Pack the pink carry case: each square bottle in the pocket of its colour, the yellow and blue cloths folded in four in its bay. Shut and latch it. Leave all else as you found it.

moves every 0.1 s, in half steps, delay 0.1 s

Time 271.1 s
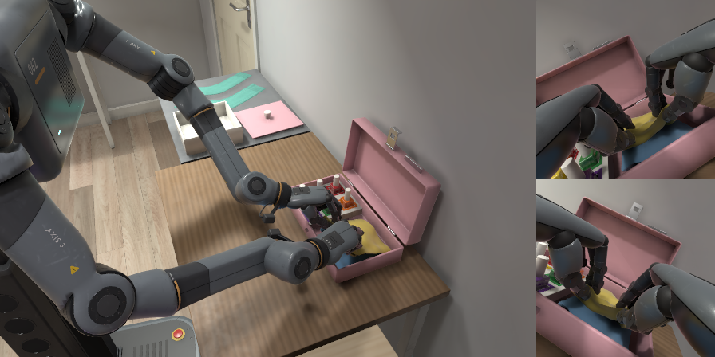C540 R536681403533584543578450539002t517540622i524557625m506560623r487541561e430625332 L530681420552585487415549480000t517461623i524444626m506445623r487459560e435605477

R496482502t500486500m500509500r500499504 L497482497t500512501m500489501r500500504
R496474499t500496500i500504500m500503500 L496474499i500496499m500497500
R496466499 L496466499
R494448498t500501500i500499500 L490446499
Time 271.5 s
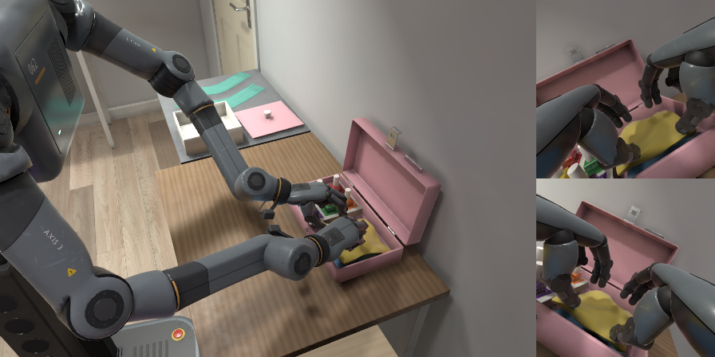C540 R536677403533585542578451539045t517516623i526577625m506577624r487540567e429624330 L530677420552585488415549480038t517480624i526427625m506426625r487460566e435604480

R496426502500502500500 L484432507e501468548
R507410514494510500500 L464444535502498507500e492462567
R520400525487522500500 L446466567503496515500e475462581
R533394536480530499500 L434484589502494520500e460462587
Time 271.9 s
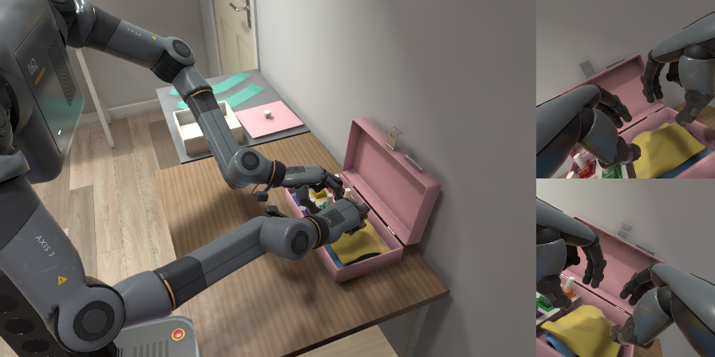C540 R536662403534585540579451537043t517517623i526576625m506577624r487540567e428624326 L525665423550586489414547480037t517480624i526427624m506426625r487460566e434598491

R543392542477534499500e535502585 L428494599502494520500e452458583
R555406547479534497500e564480579 L425500599503494521500e446454578
R564426545481530494500e587458559 L427500598503494521500e443452570
R573452541489518491500e582452539 L426500595503494521500e440448564
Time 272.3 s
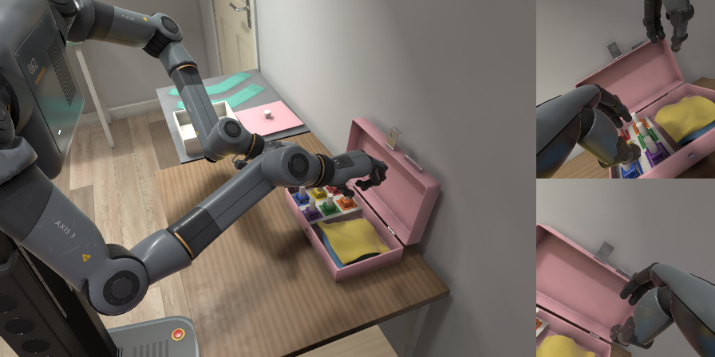C540 R546640411541589518586455524043t517517623i526576625m506577624r487540567e435624343 L509663444537592492409535477037t517480624i526427624m506426625r487460566e424588509

R577476537499506489500e565458538 L425500596503494521500e438444557
R575496535503500487500e556456533 L425500599503494521500e436440550
R570504532503500487500e549456532 L425500599503494521500e435438542
R550504522502500491500e535466527 L425500599503494521500e435436536
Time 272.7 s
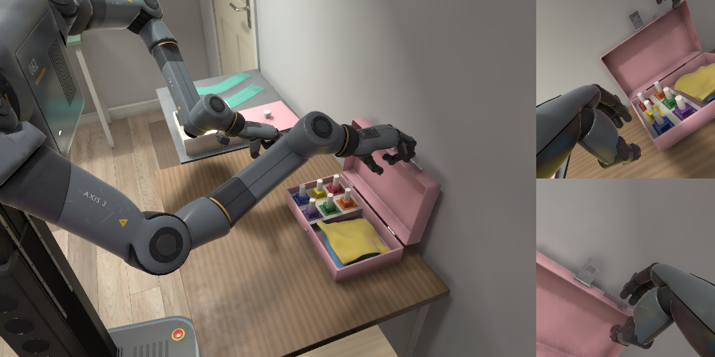C540 R562633419549586511584450518043t517517623i526576625m506577624r487540567e451614351 L493662465523597495406521473037t517480624i526427624m506426625r487460566e410576522

R526504512501498496500e518480516 L427500598503494521500e434436528
R510502503e509490505 L428498596503492521500e436438519
L432498589503494518500e443444514
R500500500 L447498571503496515500
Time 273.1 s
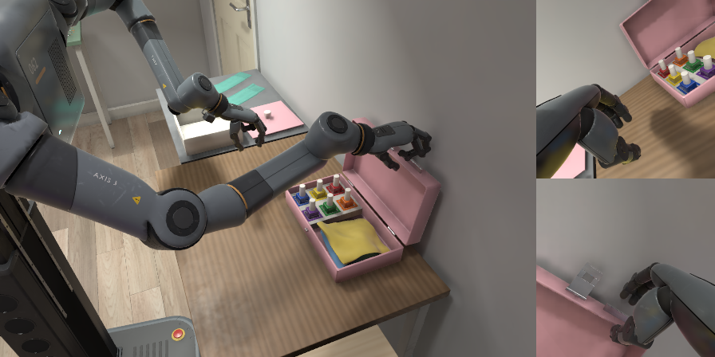C540 R570634422553584511582446518043t517517623i526576625m506577624r487540567e456608355 L476662487508600498405507468037t517480624i526427624m506426625r487460566e395562529

L464498548501496511500
L483498525500498506500
hold
hold
